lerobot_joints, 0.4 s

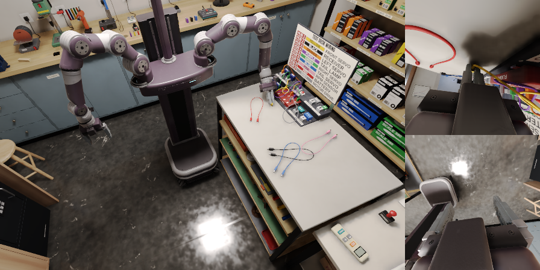R joints 60 28 27 103 0 22 -60, 238 -498 121, 0 0 -100, 0 -100 0, 94. L joints 77 62 20 93 91 45 8, 301 522 19, 71 -8 -70, 10 99 -2, 8. Torso joints 775. Base. Camera 1115 -183 978, -61 17 -78, 36 93 -8
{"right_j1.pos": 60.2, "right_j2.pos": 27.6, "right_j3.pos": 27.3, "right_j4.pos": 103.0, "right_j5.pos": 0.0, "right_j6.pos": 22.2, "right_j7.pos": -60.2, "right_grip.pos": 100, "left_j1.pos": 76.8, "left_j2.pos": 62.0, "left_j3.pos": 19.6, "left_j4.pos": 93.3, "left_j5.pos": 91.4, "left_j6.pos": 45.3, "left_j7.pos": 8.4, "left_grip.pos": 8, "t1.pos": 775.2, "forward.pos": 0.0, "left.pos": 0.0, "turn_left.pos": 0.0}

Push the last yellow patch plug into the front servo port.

{"right_j1.pos": 60.2, "right_j2.pos": 27.6, "right_j3.pos": 27.3, "right_j4.pos": 102.9, "right_j5.pos": 0.0, "right_j6.pos": 22.2, "right_j7.pos": -60.2, "right_grip.pos": 100, "left_j1.pos": 76.7, "left_j2.pos": 60.7, "left_j3.pos": 19.5, "left_j4.pos": 94.3, "left_j5.pos": 91.1, "left_j6.pos": 45.3, "left_j7.pos": 9.0, "left_grip.pos": 0, "t1.pos": 775.3, "forward.pos": 0.0, "left.pos": 0.0, "turn_left.pos": 0.0}
